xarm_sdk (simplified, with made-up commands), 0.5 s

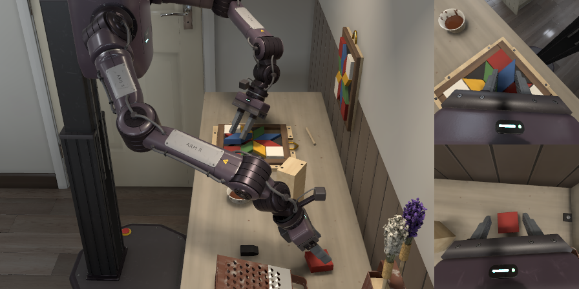R 613 -567 53, 59 11 -80, 19 -98 0, 70. L 410 -75 67, -42 -43 -80, -72 70 0, 37. Base. Camera 432 -1502 939, -5 84 -54, 100 5 -2
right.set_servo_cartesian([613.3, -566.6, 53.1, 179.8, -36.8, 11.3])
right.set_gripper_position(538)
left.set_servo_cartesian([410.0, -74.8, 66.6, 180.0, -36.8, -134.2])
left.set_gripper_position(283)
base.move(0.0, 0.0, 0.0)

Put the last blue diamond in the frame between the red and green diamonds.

right.set_servo_cartesian([614.1, -567.5, 35.5, 179.9, -36.8, 11.3])
left.set_servo_cartesian([410.5, -73.3, 57.8, 179.9, -36.8, -134.6])
left.set_gripper_position(207)
base.move(0.0, 0.1, 0.0)
